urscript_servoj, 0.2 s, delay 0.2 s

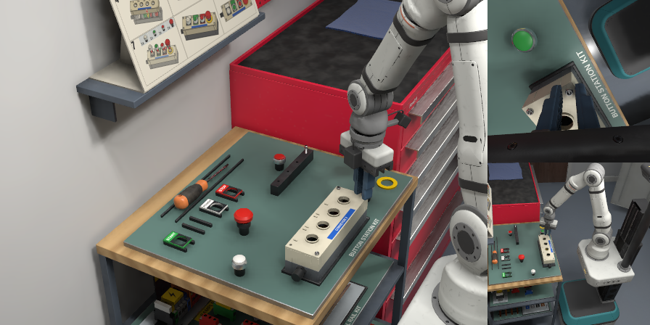R joints 32 14 135 0 31 -97, 365 -193 890, 1 -1 -100, -90 43 -1, 14. Torso joints 462. Base. Camera -116 1024 1799, 45 -71 -54, -85 -52 -3
servoj([0.5621, 0.2470, 2.3504, -0.0058, 0.5324, -1.6861])
rq_move(222)
set_torso([0.462])
set_base([0.000, 0.000, 0.0000])

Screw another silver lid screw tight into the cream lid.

servoj([0.5660, 0.2487, 2.3502, 0.0016, 0.5324, -2.6031])
